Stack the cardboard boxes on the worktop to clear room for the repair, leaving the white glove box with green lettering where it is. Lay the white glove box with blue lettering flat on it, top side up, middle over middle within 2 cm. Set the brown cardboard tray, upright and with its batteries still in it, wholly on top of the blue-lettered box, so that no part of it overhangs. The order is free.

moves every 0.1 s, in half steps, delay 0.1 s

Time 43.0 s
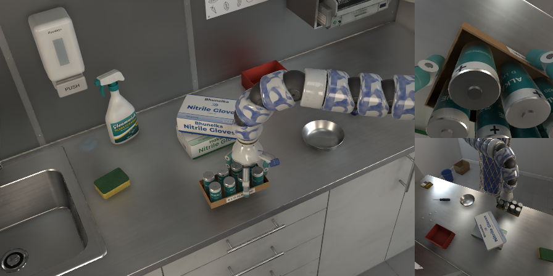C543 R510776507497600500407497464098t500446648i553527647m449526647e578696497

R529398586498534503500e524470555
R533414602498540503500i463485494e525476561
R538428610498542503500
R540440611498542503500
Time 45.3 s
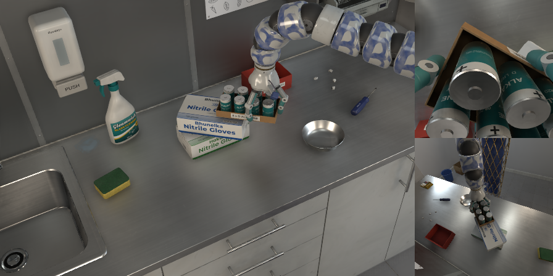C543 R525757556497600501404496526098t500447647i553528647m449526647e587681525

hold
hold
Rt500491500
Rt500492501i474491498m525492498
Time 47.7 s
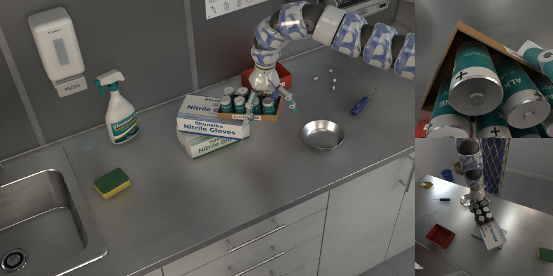C543 R525757556496600501404496526126t500401636i553524647m448523647e587682525

R490496501502500508500
R479500504504500514500
R468502507507500520500
R462504506508500523500
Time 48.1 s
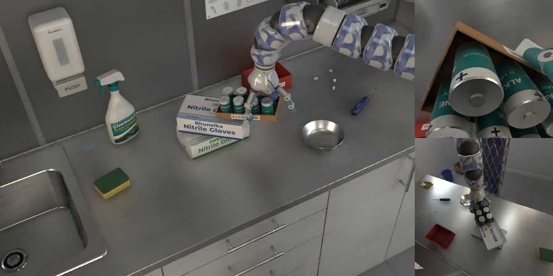C543 R523758556493600502404493526126t500401636i553524647m448523647e588684526

R457506507507500525500
R453504510508500526500
R451502513507500527500
R450500510509500528500
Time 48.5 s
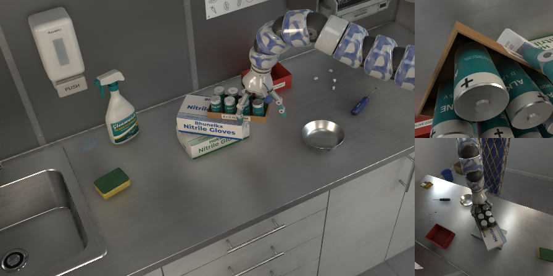C543 R514760558479598506406478526126t500401636i553524647m448522647e589693525

R451500513509500528500
R449500512509500528500
R454498512507500527500
R455496511508500526500
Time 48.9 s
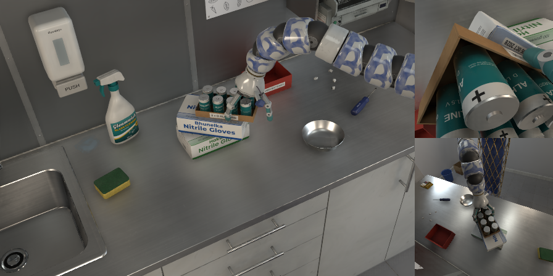C543 R505761561465593510410464524126t500401636i553523647m448522647e590699525

R459494511505500519500
R463494509504500514500e484478504
R476498505e484478504
R491506499e491500499
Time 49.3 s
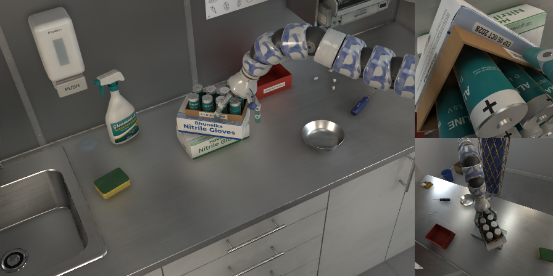C543 R497762563457589512414455523126t500401636i553523647m448522647e588696525

R502510497e499514502
Re501514503
R504502498e500510504
Re498504503
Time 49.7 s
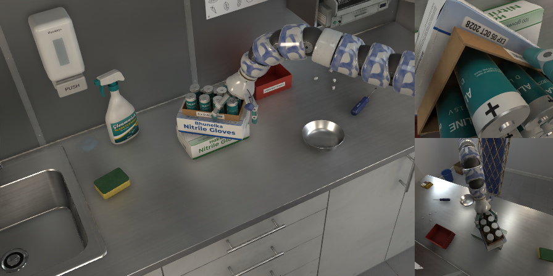C543 R497762563456589512414454523126t500401636i553524647m448523647e588698525

Re497500505
hold
hold
R499504497499498497500t500495497i483494499m517494499
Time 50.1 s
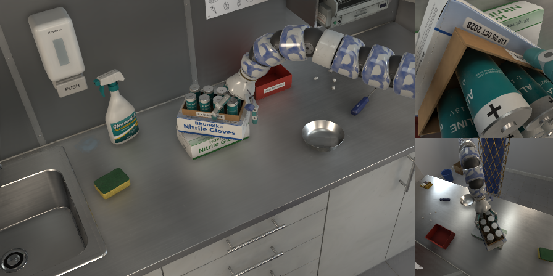C543 R497763563455589512414454523126t500401636i553524647m448523647e588698525

Rt500498499i493499500m506499500
Rt500499500i501501500m499501500
R502496497t500500501i503502500m498503500
R504472498t500497500i504502501m497503501
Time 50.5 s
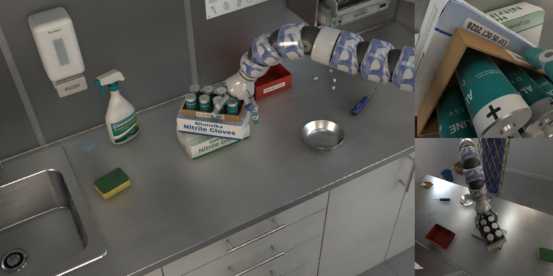C543 R497763563456589512414455523131t500399635i554525647m446524647e587695525

R506444497t500497498i521515498m479517498
R515418495t500493492i529523490m469524489
R524410491t500491490i529522486m470523486
R532402493t500498496i517514488m483513488
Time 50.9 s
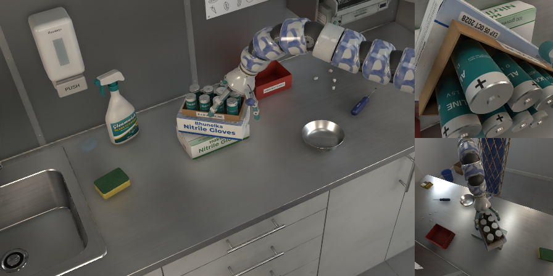C543 R498754563456589512414455523142t500394631i577541643m423542643e589694525

R540404486t500505503e528482504
R547412486t500507505m498502497e532480505
R552424486
R539444488
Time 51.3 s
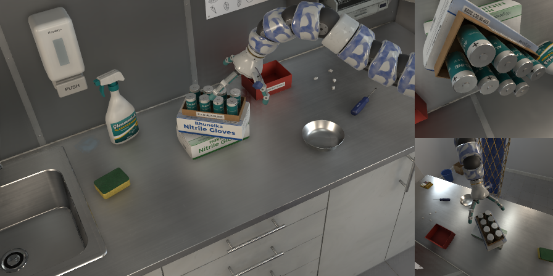C543 R504740561456589512414455523142t500395631i588551634m412550634e593694525

R525472489
hold
hold
hold
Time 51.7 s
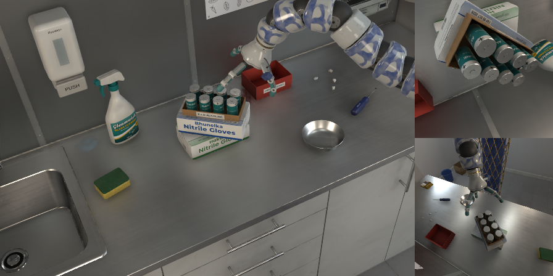C543 R509733560456589512414455523142t500398633i589551634m412551634e596693524

hold
R501498498
hold
hold
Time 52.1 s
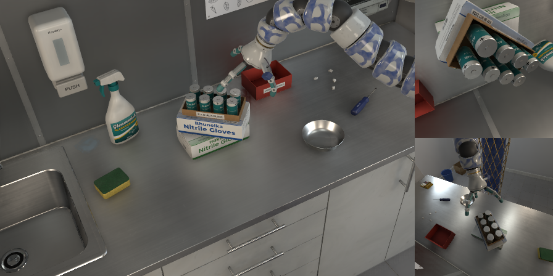C543 R509733560456589512414455523142t500398633i589551634m412551634e596693524

hold
hold
hold
hold
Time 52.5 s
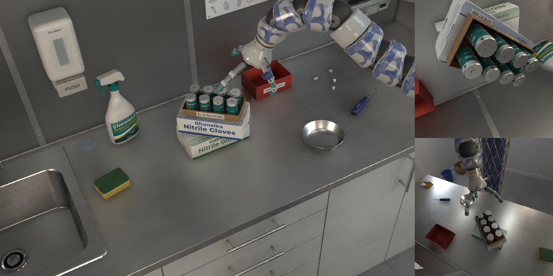C543 R509733560456589512414455523142t500398633i589551634m412551634e596693524

done
